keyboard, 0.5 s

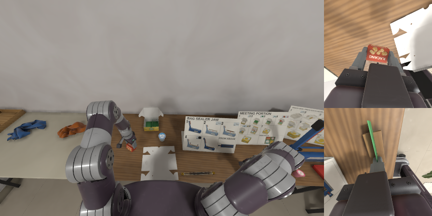R 583 855 240, -1 100 0, 12 0 -99, 1. L -230 756 397, 1 100 0, 84 -1 -54, 61. Base. Camera 1674, 0 69 72, 100 0 0

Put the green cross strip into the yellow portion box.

R> r26 w1 x1 L> x5
